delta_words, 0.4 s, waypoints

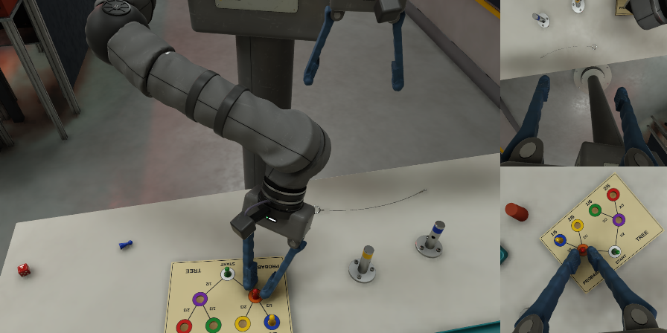R -3 606 322, -21 92 -34, -88 -2 48, 14. L 154 369 553, 0 100 0, -99 0 15, 124. Camera 634, -2 72 70, 100 3 0

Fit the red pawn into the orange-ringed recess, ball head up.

R right 10 up 53 away 16
